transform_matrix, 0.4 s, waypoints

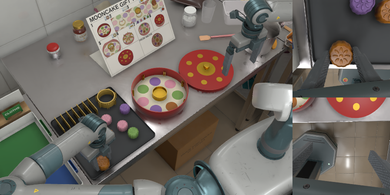R 440 -281 248, 0 0 -100, 0 -100 0, 128. L 437 335 30, 0 0 -100, 32 -95 -1, 52. Camera -117 444 1159, 53 -29 -80, -49 -87 0
right matrix: 1.000 -0.001 -0.003 0.440 -0.001 -1.000 0.000 -0.281 -0.003 0.000 -1.000 0.248; gripper: 0.128
left matrix: 0.948 0.318 -0.001 0.437 0.318 -0.948 0.005 0.335 0.001 -0.005 -1.000 0.030; gripper: 0.052

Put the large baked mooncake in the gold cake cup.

right matrix: 1.000 -0.001 -0.002 0.440 -0.001 -1.000 0.002 -0.281 -0.002 -0.002 -1.000 0.248
left matrix: 0.948 0.318 0.000 0.441 0.318 -0.948 0.006 0.326 0.002 -0.005 -1.000 0.092; gripper: 0.048
